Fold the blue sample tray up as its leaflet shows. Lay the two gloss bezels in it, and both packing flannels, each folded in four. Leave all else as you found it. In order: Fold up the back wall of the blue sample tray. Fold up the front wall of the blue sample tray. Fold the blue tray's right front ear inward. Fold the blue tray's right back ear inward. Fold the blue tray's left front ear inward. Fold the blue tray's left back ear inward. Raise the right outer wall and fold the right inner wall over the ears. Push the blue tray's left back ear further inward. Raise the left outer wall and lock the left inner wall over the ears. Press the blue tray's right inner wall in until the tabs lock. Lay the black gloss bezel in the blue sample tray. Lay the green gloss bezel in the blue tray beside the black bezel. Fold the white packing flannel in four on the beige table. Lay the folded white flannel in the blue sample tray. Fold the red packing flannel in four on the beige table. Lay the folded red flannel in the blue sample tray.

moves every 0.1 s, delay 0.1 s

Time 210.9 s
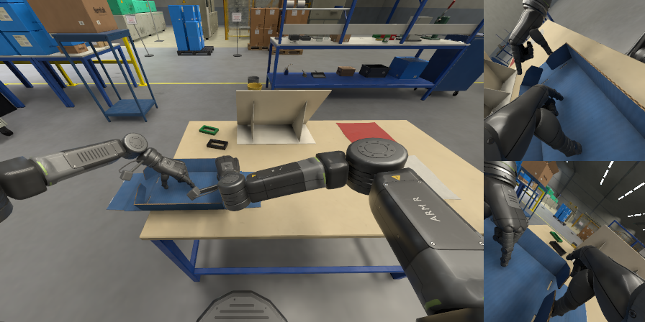C544 R480616349490590543479456587071t515488623i515604624m506544574r490540566l479539559e568563309 L438631345501600500400501498066t516510622i515400625m506456574r490460567l479461560e384559282 E500539

R480499492500503500500
R482500491500503500500
R485501490500503500500
R488502489t501501500
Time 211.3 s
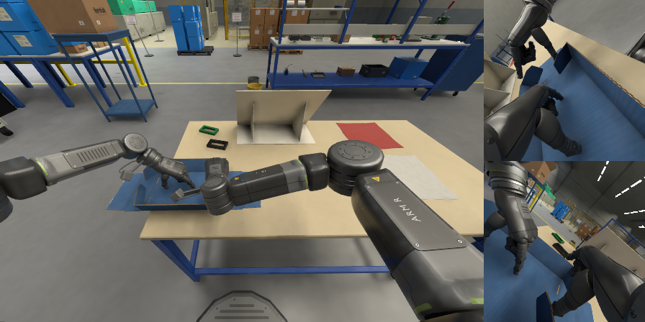C544 R472616346492590543483457588070t515489623i515604624m506544574r490540566l479539559e559565310 L438631345501600500400501498066t516510622i515400625m506456574r490460567l479461560e384559282 E500539

R491502490500502501500e486502500
R494502492t502502500
R496501495t502502501 Lt501498500
Rt501502501
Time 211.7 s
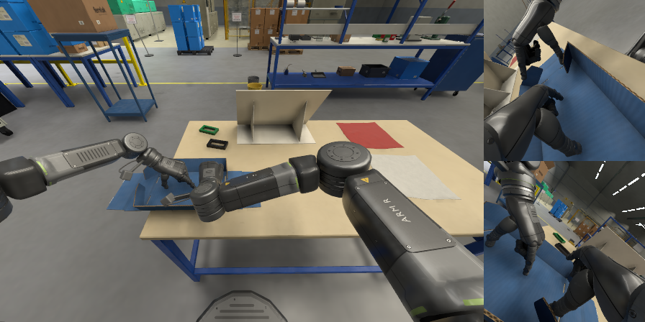C544 R469617343492590543485457589068t516491623i515604624m506544574r490540566l479539559e554566310 L438631345501600500400501498066t516510622i515400625m506456574r490460567l479461560e384558282 E500539

Rt501502501
R502499501t500501500
R508497506500499500500t500499499 Lt502499501
R515495511500498500500t500499499
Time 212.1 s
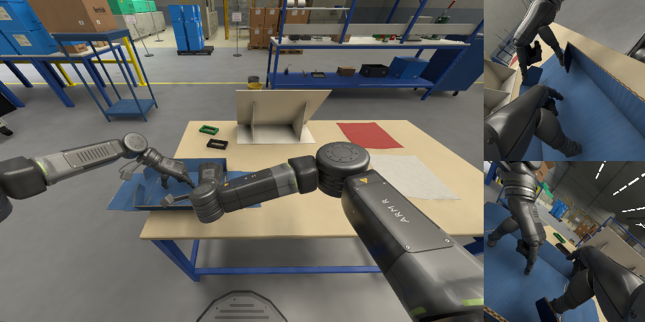C544 R469617343492590543485457589066t516493624i515604624m506544574r490540566l479539559e553566310 L438631345501600500400501498066t516510622i515400625m506456574r490460567l479461560e385558282 E500539

R522495514500497500500
R524496513500496500500t500498500
R526498509501496500500t499496500e530493498 Lt502498500
R526500505501496500500t499496500e529493497 Lt502499500
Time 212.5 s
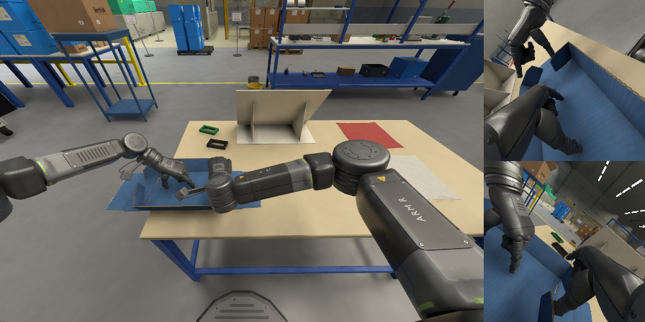C544 R476615348491590542481457588068t516491623i515604624m506544574r490540566l479539559e562565310 L438631345501600500400501498066t516510623i516401625m506456574r490460567l479461560e384558282 E500539

R518501501500497500500
R508500500
Li500508502
Lt502499500
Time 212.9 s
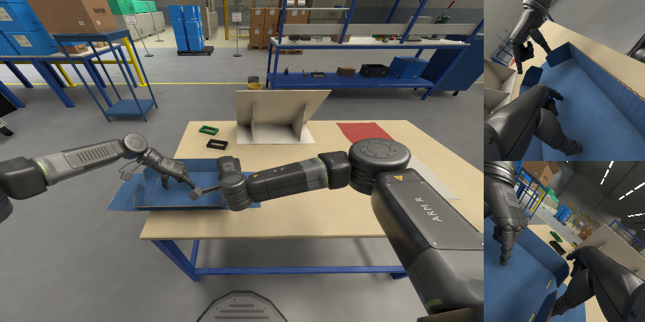C544 R482616349489590542478457587071t515488623i515604624m506544574r490540566l479539559e569563309 L438631345501600500400501498066t516510623i515401625m506456574r490460567l479461560e384559282 E500539

hold
hold
hold
Li499507501
Li499506501
hold
Li500505501
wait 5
Li500506501
hold
hold
hold
Li500507501
Li500507502
Li500508502
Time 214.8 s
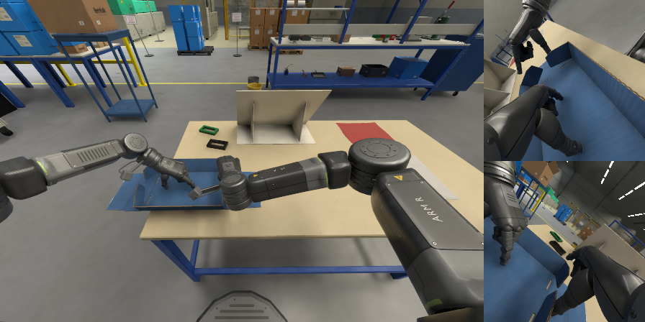C544 R482616349489590542478457587071t515488623i515604624m506544574r490540566l479539559e569563309 L438631345501600500400501498066t516509622i515400625m506456574r490460567l479461560e384559282 E500539

hold
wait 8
R503497499
R512485500
R522472500500499500500t500502501i500499500 Li500507501
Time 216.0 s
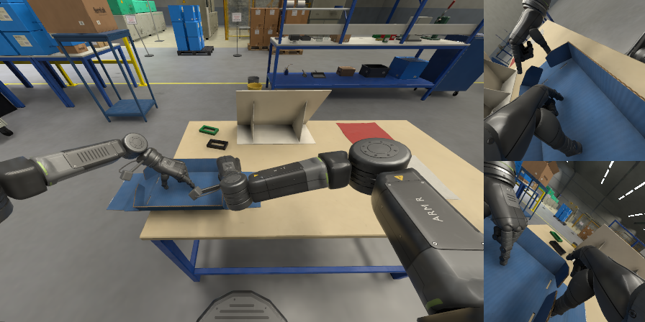C544 R482615349489590542478457587071t515488623i515604624m506544574r490540566l479539559e570563309 L438631345501600500400501498066t516509622i515401625m506456574r490460567l479461560e384559282 E500539

R529472498500496499500e536479492
R532482494499491498500t500505501i500498500e542480488 Lt502499500
R537490490498487497500t500506502i500498501r500500499e550482482
R542493486497484497500t500516503i500489502m500500498r500500497l500500498e556484475 Li500508502
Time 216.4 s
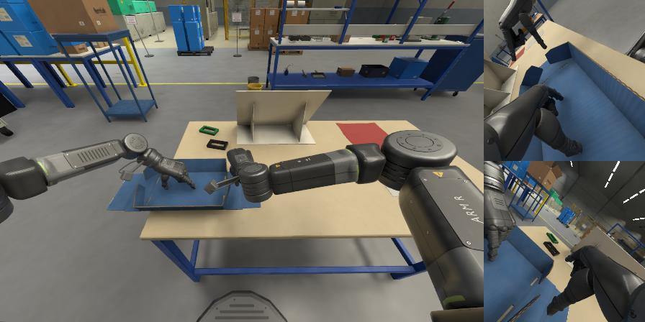C544 R493607348488590541471457586065t515491624i515598626m506544574r490540566l479539559e581556307 L438632345501600500400501498066t517510622i515401625m506456574r490460567l479461560e384559282 E500539

R544495481497483497500t500504500i500500499m501500500r500500499l500500501e557485469
R543497479497482497500i500501499m500500501r500500501
R543499477497482496500i500502498m500500501
R543500477496482496500t500501499i500498499
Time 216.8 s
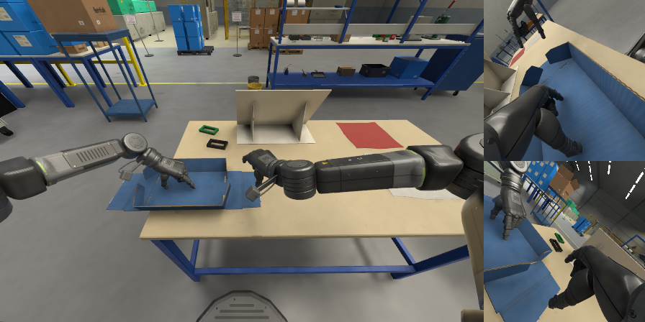C544 R509605341483592534450462578056t515498625i515596626m506544574r490540566l478539560e603550296 L438631345501600500400501498066t517510622i515401626m506456574r490460567l479461560e384559282 E500539

R541501476497483496500t500504500i500496500
R540502476497483497500t500506500i500494497e536481456 Li501507501
R540503475497482497500i500494496e529478457 Le501500501
R538503476496483497500t500504497i500495493e523477459 L498505498
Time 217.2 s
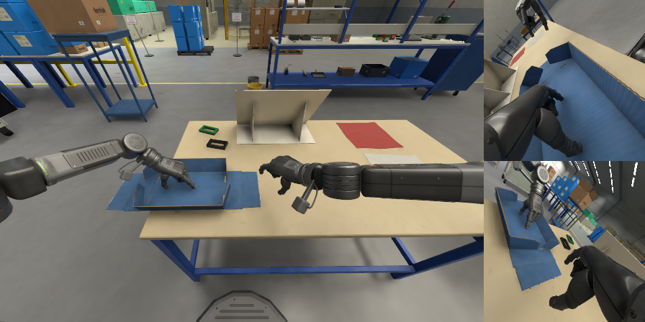C544 R525606332481594527432468566049t515502625i516588624m506544574r490540566l478539560e620545280 L438631345501600500400501498066t517510622i515401625m506456574r490460567l479461560e384559282 E500539

R530503480497486497500t500504494i500496492e515480469
R522503485498489498500t499504492i499496492e505480481
R517503488498492498500t499503494e501478487
R517502490498493497500t500505496i500499500l501500499e503486487
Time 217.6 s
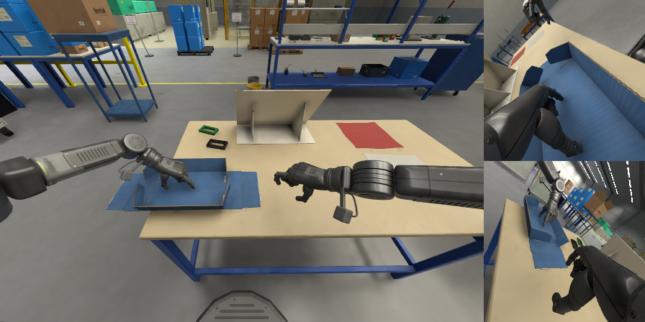C544 R536608325479596520420472553040t515508618i515582614m506544574r490540566l478539560e627538267 L438631345501600500400501498066t517509622i515401625m506456574r490460567l479461560e384559282 E500539

R518503489499493497500t500502497i500499498e507499484
R519504487499491498500t501505492i501497494e514515478 Li500508502
R519505484498490498500e517528474
R521505482498488498500t501504494i501496497e517534471
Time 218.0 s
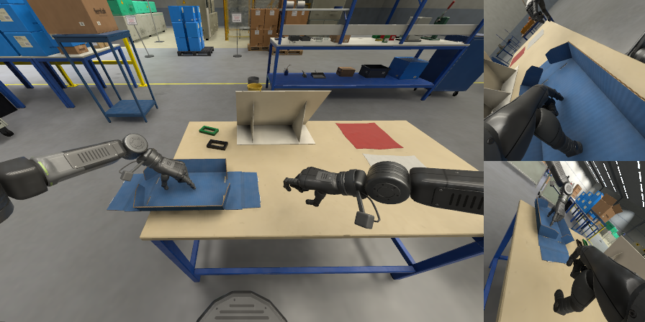C544 R544610321480597517415475546033t516514611i516579609m506544574r490540566l479539559e630537261 L438632346501600500400501498065t518509622i515401625m506456574r490460567l479461560e384559282 E500539

R526508479498486497500t500503497e516536469 L498506498
R531510475498484497500t500504499i500497499r500500499e512531467 Li501507501
R533513472497483496500t500509498i501491497m500500497r500500497l500500498e508525468 L498505498
R532515471497482496500t500502500i500498500m500500499r500501500l500499500e505518473
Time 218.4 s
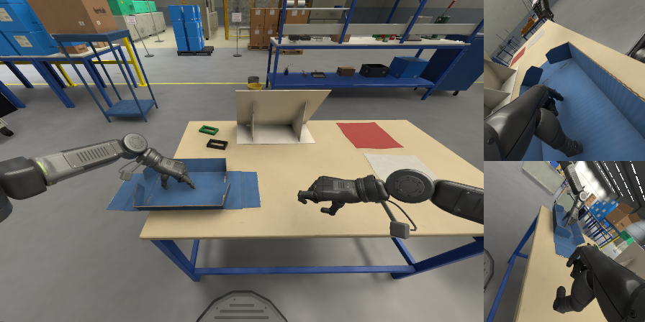C544 R554613312481598510407479530026t516518607i516575607m506544574r490540566l479539559e636549248 L438631345501600500400501498065t518509622i515402626m506456574r490460567l479461560e384558282 E500539

R529519471497482496500t501498500i500502501m500500501r500500501
R525522472497482496500t500496501l500500501
R517523476497485496500t500498500 L498506498
R509519483498489497500 Li501507502
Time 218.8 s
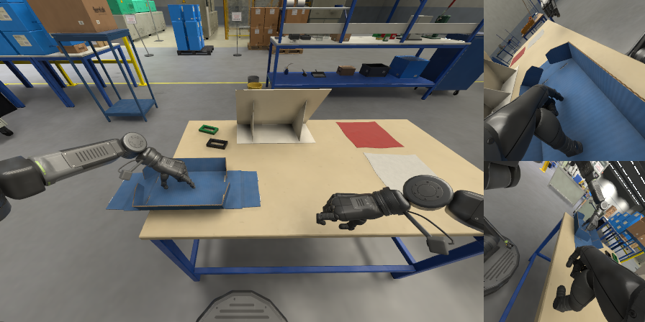C544 R565620300484599503402484508026t516519607i517575607m506544574r490540566l479539559e638555239 L438631345501600500400501498065t518509622i515402625m506456574r490460567l479461560e384558282 E500539

R503512491499494498500
Lt500499500
hold
Li501506501
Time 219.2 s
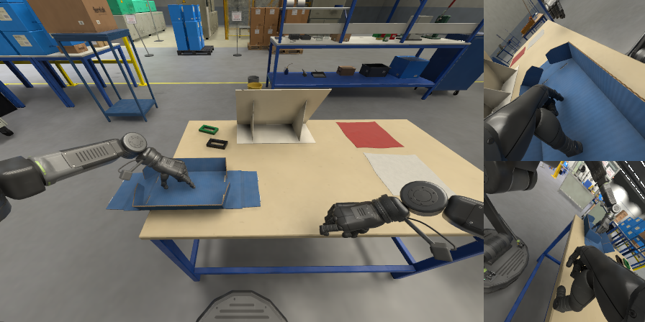C544 R567624297486599501401486501026t516518606i517575607m506544574r490540566l479539559e638555239 L438631345501600501400501498065t518509622i515402626m506456574r490460567l479461560e384558282 E500539

hold
Li501505501
hold
R498499501
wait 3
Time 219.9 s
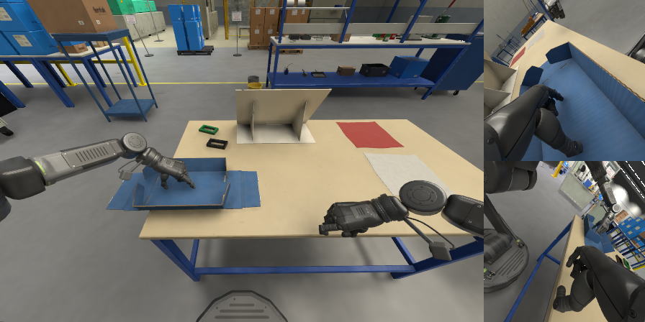C544 R567624297486599501401486501026t516518606i517575607m506544574r490540566l479539559e638555240 L438631345501600501400501498065t518509622i515402626m506456574r490460567l479461560e384558282 E500539

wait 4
L500506497
L506505493i502505501
L513505488
L520505484t498502501
L523505481t497503501
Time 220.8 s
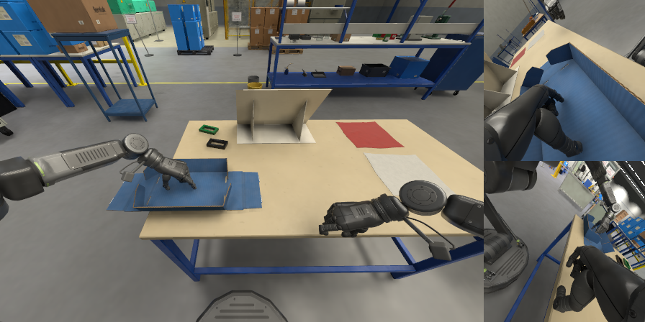C544 R567624297486599501401486501026t516518606i517575607m506544574r490540566l479539559e638555239 L441631343502600501400502497062t518509622i515406626m506456574r490460567l479461560e383558281 E500539

L524505481
L525505481t499501500i502499500
L525505481i502498500
L525505481i502497500
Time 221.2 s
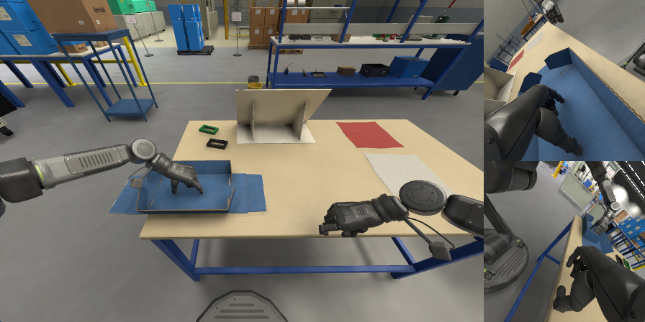C544 R567624297486599501401486501026t516518606i517575607m506544574r490540566l479539559e638555240 L451630337502600501400502497065t515512623i515408627m506456574r490460567l479461560e383557281 E500539

L525505482i503496500
L525504482
L525504481i502496499
L525504481
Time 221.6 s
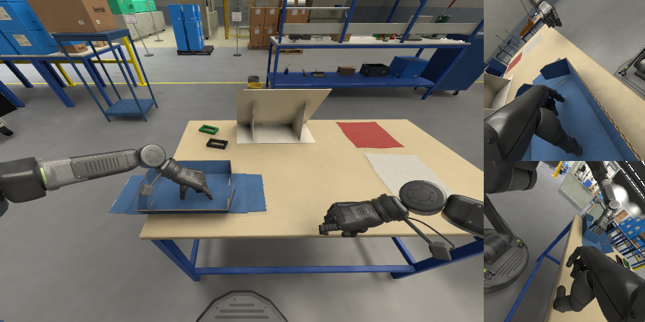C544 R567624297486599501401486501026t516518606i517575607m506544574r490540566l479539559e638555239 L460630332501600501400501497066t515512623i516405627m506456574r490460567l479461560e384556282 E500539

L525504481i501497499
L525504482
L525503481i501498500
L525503482i501499500
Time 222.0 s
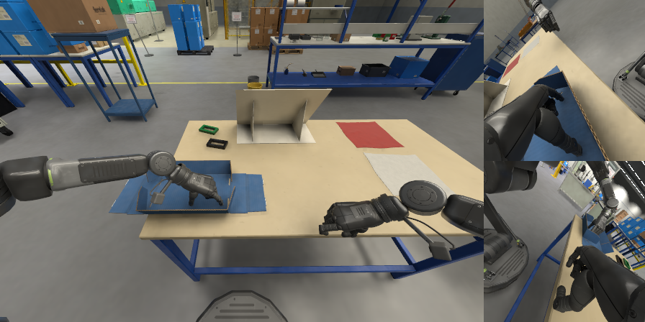C544 R567624297486599501401486501026t516518606i517575607m506544574r490540566l479539559e638555239 L469631326501600500400501497067t515512623i516403626m506456574r490460567l479461560e386555284 E500539

L525504482i501500500
L524504482
L524504482i501501501
L524503482i501502501
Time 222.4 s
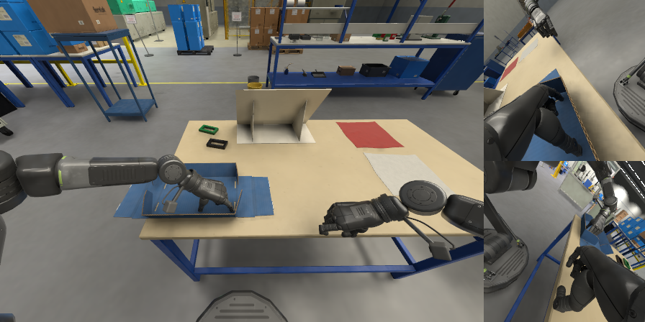C544 R567624297486599501401486501026t516518606i517575607m506544574r490540566l479539559e638555239 L479631320501600501400501497068t515512623i516403625m506456574r490460567l479461560e390554288 E500539

L524503482
L522504482
L518504485
L513504489
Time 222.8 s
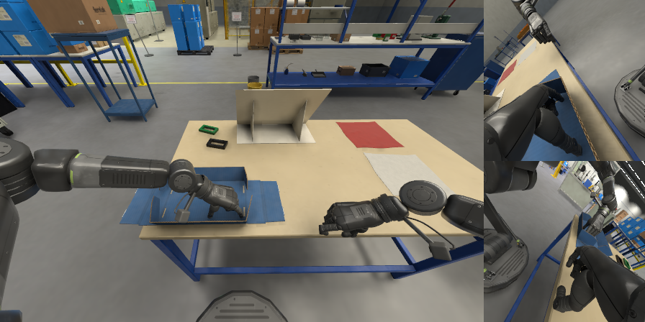C544 R567624297486599501401486501026t516518606i517575607m506544574r490540566l479539559e638555239 L488630314501600500400501497066t515512623i515405626m506456574r490460567l479461560e395552292 E500539

Li501499500
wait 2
Li501499500
hold
Li501498500
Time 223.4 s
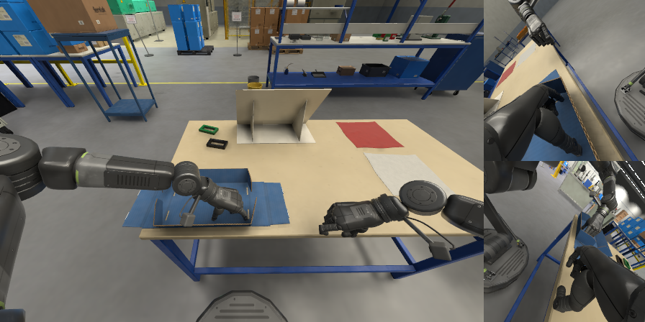C544 R567624297486599501401486501026t516518606i517575607m506544574r490540566l479539559e638555240 L491631313501600500400501498067t515512623i515405626m506456574r490460567l479461560e398551294 E500539

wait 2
Li501497499
Li501496499
hold
Li501496499
L499503498
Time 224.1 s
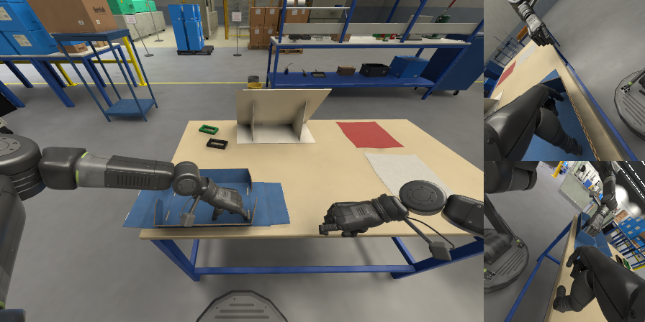C544 R567624297486599501401486501026t516518606i517575607m506544574r490540566l479539559e638555239 L491631312501600500400501498068t515512623i515402626m506456574r490460567l479461560e398551294 E500539

hold
hold
Li501499500
Li501500500
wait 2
Li501501501
hold
Lt501501500i501502501
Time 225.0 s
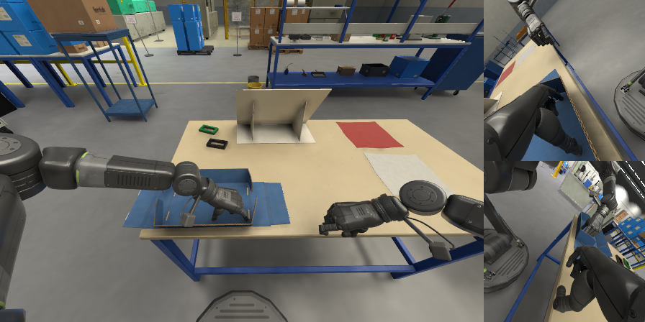C544 R567624297486599501401486501026t516518606i517575607m506544574r490540566l479539559e638555239 L491631312501600500400501498068t515512623i515402626m506456574r490460567l479461560e398551294 E500539

hold
Li501501500
Li501500500
Li501499500
Li501499500
Li501499499
Lt500499500i501499499
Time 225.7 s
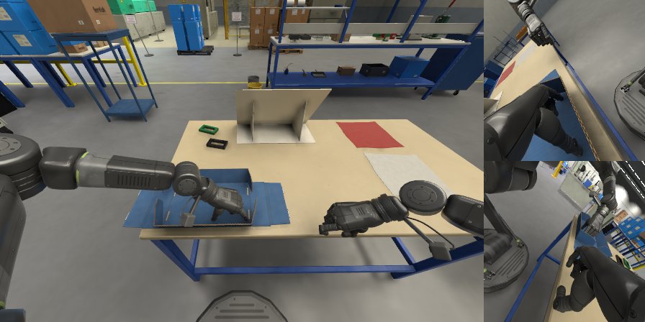C544 R567624297486599501401486501026t516518606i517575607m506544574r490540566l479539559e638555239 L491631312501600500400501498069t516513623i516401626m506456574r490460567l479461560e398551294 E500539

Li501498499
Li501499500
Lt500499500i501500501
Li501502501
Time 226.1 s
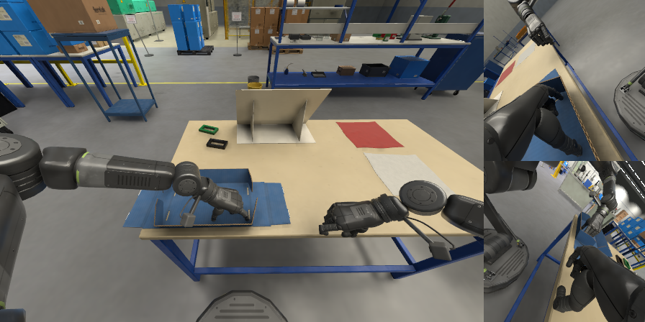C544 R567624297486599501401486501026t516518606i517575607m506544574r490540566l479539559e638555239 L491631312501600500400501498069t515512623i516400625m506456574r490460567l479461560e398551294 E500539

Li501503501
Lt500499500
Lt500498500
Lt500498500i500503500
Lt500497500
Lt500497501i500503501
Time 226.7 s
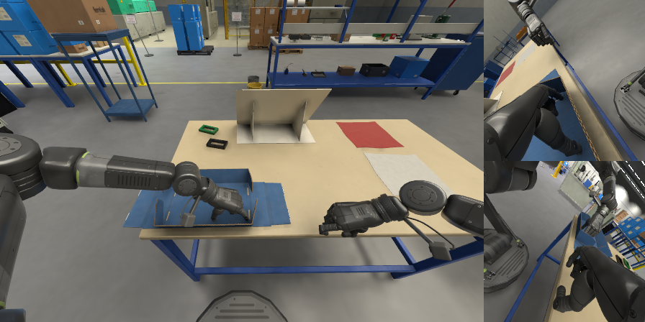C544 R567624297486599501401486501026t516518606i517575607m506544574r490540566l479539559e637555239 L491631312501600500400501498067t515510622i516400625m506456574r490460567l479461560e398551294 E500539

R499498500t500498500i500503500 L498501499i500504501
R495490503t499492507i499508507 L498494499i500505501
R490481506t499489514i499513516 L498484499
R482473511500499499500t499486516i499512516e497494516 L497471501t500501500i500502501
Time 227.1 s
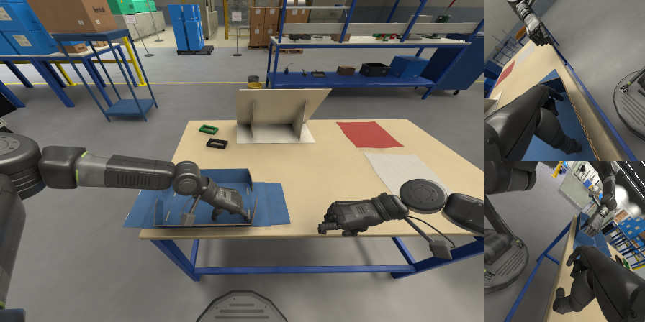C544 R566622298486599501401486501034t516513611i516582613m506544574r490540566l479539559e637555240 L490630312500600500400500498063t515508623i516404626m506456574r490460567l479461560e398551294 E500539

R476472514500499498500t499483510i500515508e496493523 L494465503t500498501i500498500e492482492
R471473517t501483503i500515501 L489466505500500499500t500502500i500492498e488484489
R469476518500500498500t501487500i500512499 L485471506500500497500t500499501i500495499
R467480519t500493499 L477478506500500496500
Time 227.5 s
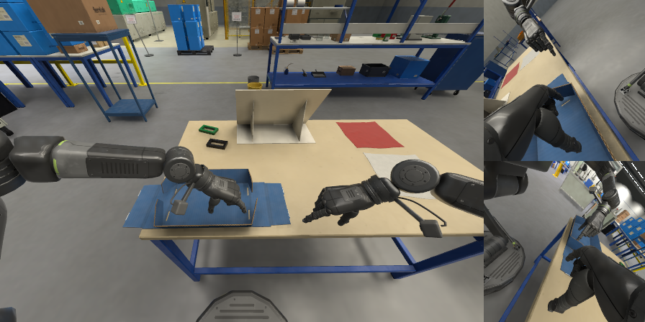C544 R557612303488599500401488500066t516492624i515603624m506544574r490540566l479539559e636553247 L488618314501600500400501498065t515509624i515400625m506456574r490460567l479461560e395545291 E500539

R465482519500500499500 L471479508500500495500t500496501i500504501
R464484519500499499500e483482541 L466481508500500495500t500493502i500508502r500500499
R463486518500499498500e479481541 L464483508500500495500t500499500i500502500
R463489518e477482539 L463487507500500495500t500498499i500502499
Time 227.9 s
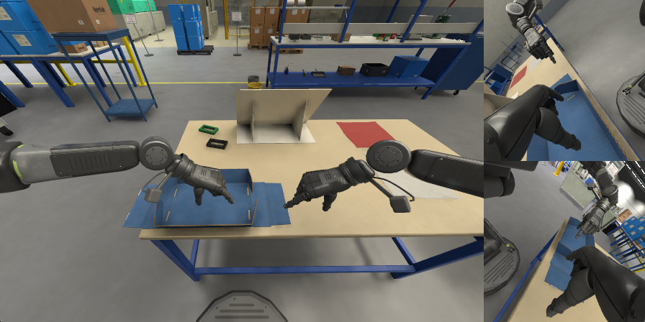C544 R544606311490600500400490499071t515488623i515604624m506544574r490540566l479539559e631547262 L477610316507600501400507498058t515504625i515404626m506456574r490460566l479461560e385547282 E500539

R461491518500500499500 L461490508499500495500i500501499
R461493517500500499500 L461492507499500494500t500498499i500504499
R461494516 L461493507500500494500t499496500i499505500
R461496515501500499500e468488533 L461495506500500495500t500494500i500505498
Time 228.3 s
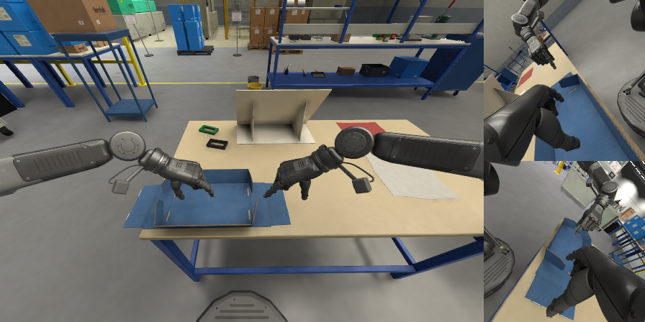C544 R529603318493600499400493499071t515488623i515604624m506544574r490540566l479539559e621541277 L463606319515599500401515498055t515502624i516407625m506456574r490460566l479461560e377551272 E500539

R461497514501500498500 L461496507500500495500t500494499i500506495
R460499513 L461498506500500495500t500495496i500504494e489504480
R460500513500499499500 L461499506500500495500t500495493i500504493
R461503512500499499500 L461501506500500495500t500496493i500503493
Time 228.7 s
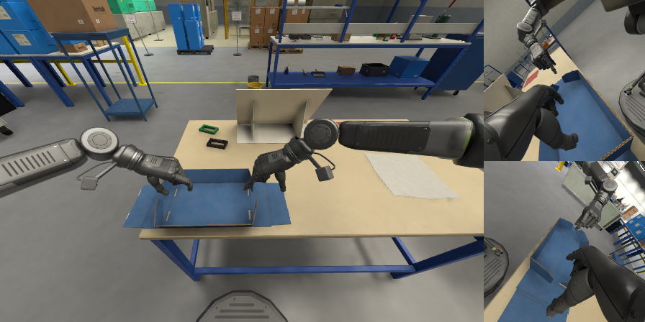C544 R514602323495600500400495499071t515488623i515604624m506544574r490540566l479539559e608536289 L448605322522598500402522498043t515494622i515415620m506456574r490460566l479461560e371554262 E500539

R461505511e462497525 L461502506500500495500t500496493i500504493
R461508509501500499500 L462503506500500495500t500495491i500504493
R461510508501500499500 L462504505500500495500t500494498i500504499
R463515506500500498500 L463506505500500495500t500486497i501512497m500500497r500499498l500500498
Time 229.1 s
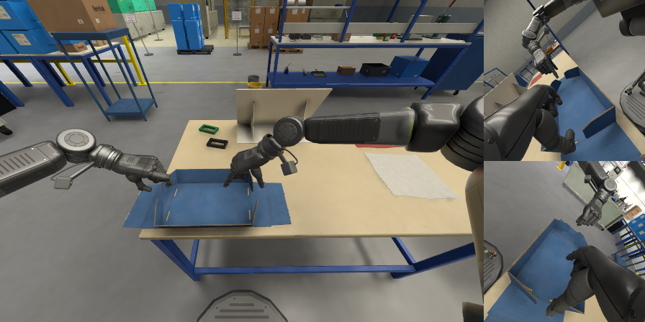C544 R499604327497600500400497498071t515488623i515604624m506544574r490540566l479539559e594535298 L433606324529596500404529498034t516487611i515420610m506456574r490460566l479461560e369556256 E500539

R464518505e460508517 L463507504500500495500t501497495i501503497m500500501r500499500l501500500e498502495
R469525503500499499500e464511515 L464510504500500496500m500500501r500500501l500500501
R474529502501499499500 L463511504500500496500t500503497i500497499l500500501
R484529500 L465515504500500495500t500500499
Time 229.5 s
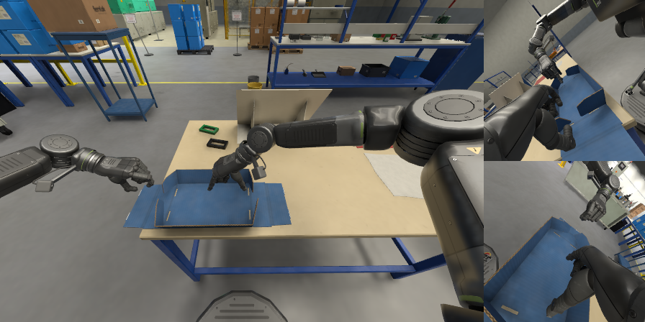C544 R486613329499600499400499497071t515488623i515604624m506544574r490540566l479539559e580538305 L419610326535594501406535498027t516482607i516425608m506456574r490460566l479461560e369558255 E500539

R492524500 L467518503500500495500
R498520500 L471522502500500495500
R501519499 L475526501500500495500e506520510
R501519499 L484526500500500496500e506522508
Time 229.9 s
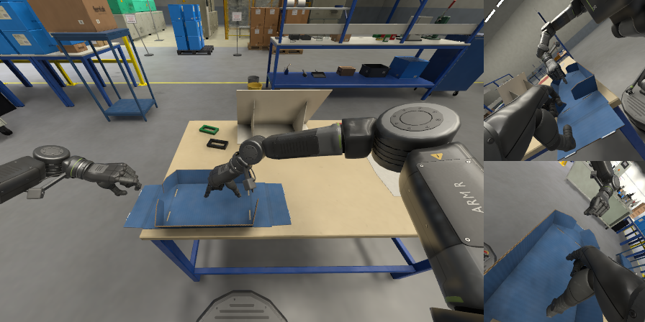C544 R482623330500600500400500497071t515488623i515604624m506544574r490540566l479539559e574544308 L407617327542591501409542498026t516482607i516425608m506456574r490460566l478461560e370561257 E500539

R501519499 L492522499500500497500e505520506
R501512499 L498512499e503511504
hold
R501499499
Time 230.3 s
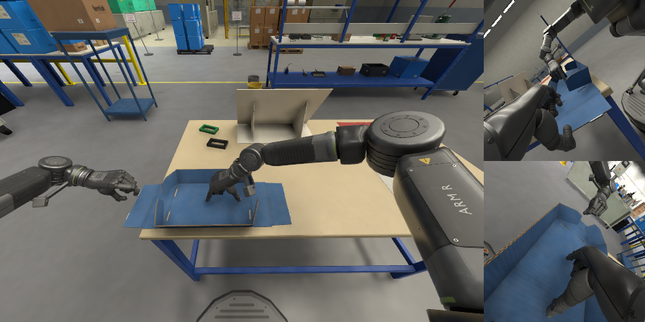C544 R482629329499600500400499497071t515488623i515604624m506544574r490540566l479539559e573548308 L403625327546589501411546498026t516482606i516425608m506456574r490460566l478461560e371568259 E500539

R501499499
hold
hold
L501499500
R502499498
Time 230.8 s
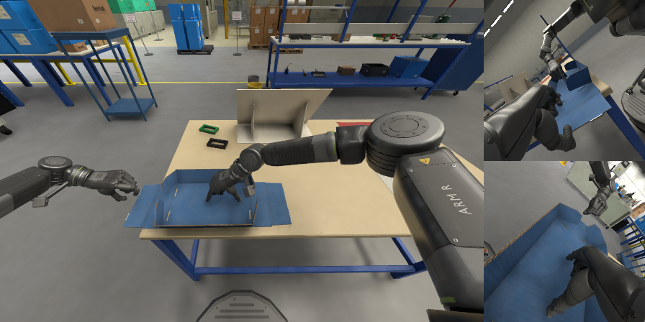C544 R482629329499600500400499497071t515488623i515604624m506544574r490540566l479539559e573548308 L403625327545589501411546498026t516482606i516425608m506456574r490460566l478461560e371568259 E500539

hold
hold
hold
R501499499500500499500
R502504500
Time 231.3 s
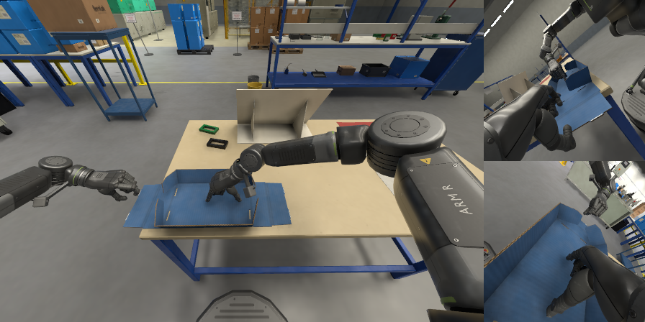C544 R482629329499600500400499497071t515488623i515604624m506544574r490540566l479539559e573548308 L403625327545589501411545498026t516482606i516425608m506456574r490460566l478461560e371568259 E500539

R502509500
R501511499
R501509499
R501510499
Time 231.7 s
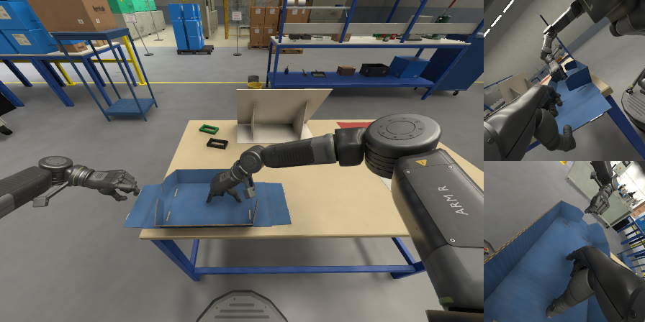C544 R482631329500600500400500497072t515487623i515604624m506544574r490540566l479539559e573549309 L403625327545589501411545498026t516482606i516425608m506456574r490460566l478461560e371568259 E500539

R502511499500500499500
R502512499i500503499
R502513499t500503501
Ri500504499
